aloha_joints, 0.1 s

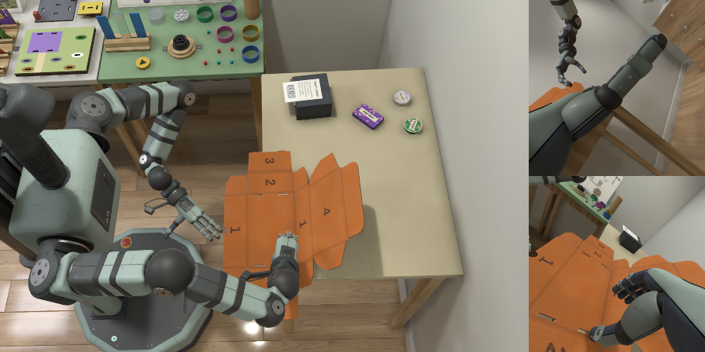R joints 119 5 -12 68 -69 -31 -33, 548 -106 910, -14 17 -97, 27 95 13, 55, tips 13 5 105, 17 73 105, 3 73 105, -10 74 102. L joints 59 38 37 132 -70 31 -151, 320 24 745, 38 -38 -85, -61 59 -53, 81, tips 103 -20 36, 23 -120 82, 4 -129 86, -15 -122 82. Torso joints 657. Base. Camera 576 -541 2155, -5 47 -88, 100 -1 -5
[1.030, 0.670, 0.647, 2.305, -1.228, 0.541, -2.637, 1.00, 0.103, -0.020, 0.036, 0.023, -0.120, 0.082, 0.004, -0.129, 0.086, -0.015, -0.122, 0.082, 2.081, 0.082, -0.211, 1.187, -1.207, -0.533, -0.570, 0.68, 0.013, 0.005, 0.105, 0.017, 0.073, 0.105, 0.003, 0.073, 0.105, -0.010, 0.074, 0.102, 0.657, 0.000, 0.000, 0.000]

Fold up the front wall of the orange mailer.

[1.021, 0.623, 0.643, 2.083, -1.164, 0.414, -2.453, 1.00, 0.103, -0.020, 0.036, 0.023, -0.120, 0.082, 0.004, -0.129, 0.086, -0.015, -0.122, 0.081, 2.129, -0.142, -0.270, 1.278, -1.118, -0.391, -0.748, 0.69, 0.013, 0.005, 0.104, 0.017, 0.072, 0.105, 0.003, 0.073, 0.105, -0.010, 0.073, 0.102, 0.657, 0.000, 0.000, 0.000]
